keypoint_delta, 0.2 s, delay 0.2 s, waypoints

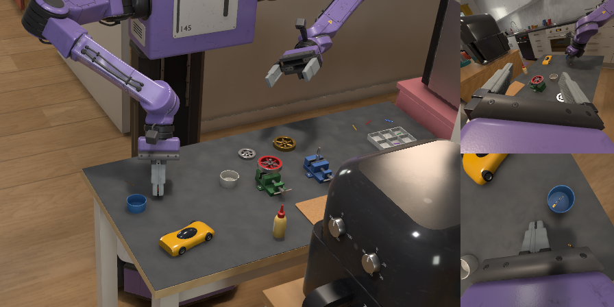R -94 1075 1444, 3 89 -46, -100 0 -8, 3. L 207 891 1693, -40 7 -91, -81 43 39, 94. Camera 1092, 4 55 83, 100 -7 0

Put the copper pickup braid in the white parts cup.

R513473515518494493509494487 L500500500
